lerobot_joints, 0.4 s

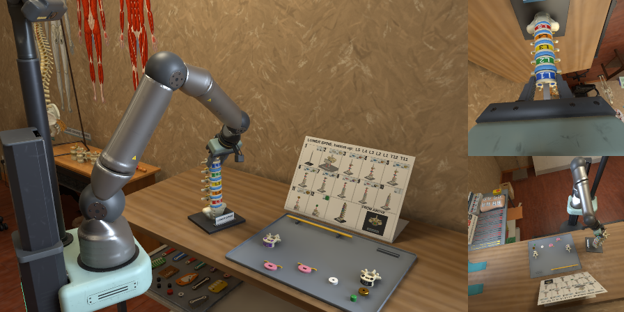R joints 29 24 44 112 29 49 -102, 485 190 232, -4 61 -79, -100 -7 0, 40. Torso joints 477. Base. Camera -198 -1058 754, 49 81 -33, 85 -52 -1
{"j1.pos": 29.1, "j2.pos": 24.5, "j3.pos": 43.8, "j4.pos": 111.6, "j5.pos": 28.6, "j6.pos": 48.5, "j7.pos": -101.5, "grip.pos": 37, "t1.pos": 476.6, "forward.pos": 0.0, "left.pos": 0.0, "turn_left.pos": 0.0}

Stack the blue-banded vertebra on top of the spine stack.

{"j1.pos": 29.2, "j2.pos": 24.5, "j3.pos": 43.8, "j4.pos": 111.7, "j5.pos": 28.7, "j6.pos": 48.4, "j7.pos": -101.7, "grip.pos": 52, "t1.pos": 476.5, "forward.pos": 0.1, "left.pos": -0.2, "turn_left.pos": 0.0}
